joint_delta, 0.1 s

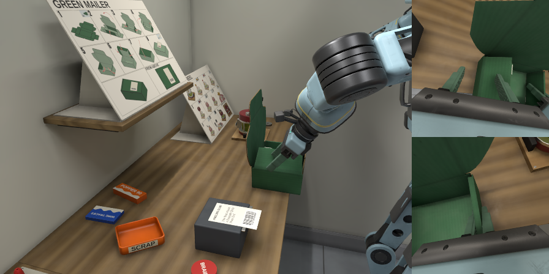R joints 64 32 -105 102 12 -67 99, 437 -141 778, 59 -2 -80, -2 -100 0, 9. L joints 88 29 -121 113 24 -62 112, 440 98 863, 58 -13 -80, -5 -99 12, 68. Torso joints 514. Base. Camera 363 966 1286, 29 -88 -38, -95 -31 -2

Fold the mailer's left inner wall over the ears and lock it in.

R499498498496501506496491 L471422495446515428507501 B500500500
